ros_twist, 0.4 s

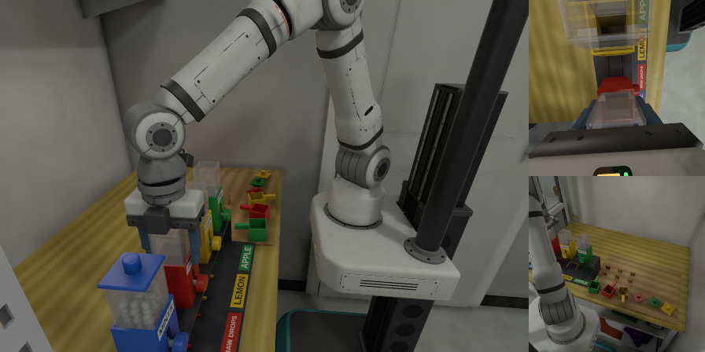R 453 330 214, 0 0 -100, -100 -2 0, 67. Base. Camera 275 688 549, 6 -90 -43, -100 -8 2

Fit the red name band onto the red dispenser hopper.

twist: {linear: {x: 0.002, y: 0.001, z: 0.032}, angular: {x: 0.00, y: 0.00, z: 0.00}}
gripper: {position: 0.073}
cmd_vel: {linear: {x: 0.000, y: 0.000}, angular: {z: 0.000}}
